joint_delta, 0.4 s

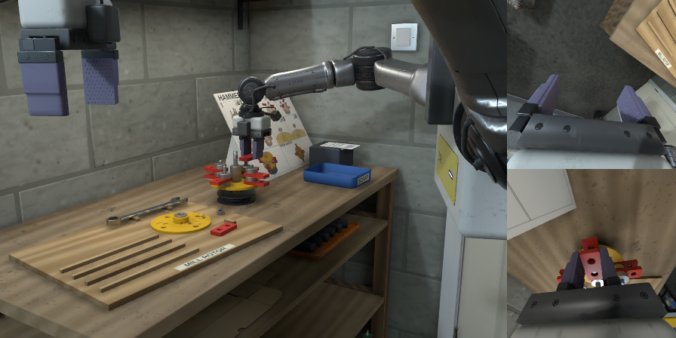R joints 108 68 -117 85 -82 80 -55, 521 -522 114, 0 0 -100, -94 35 0, 28. L joints -32 137 37 91 129 -85 27, 516 347 352, 0 0 -100, 0 -100 0, 94. Torso joints 426. Base. Camera 214 846 404, 21 -95 -23, -98 -21 -1

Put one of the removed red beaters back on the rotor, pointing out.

R482498498498496481500473
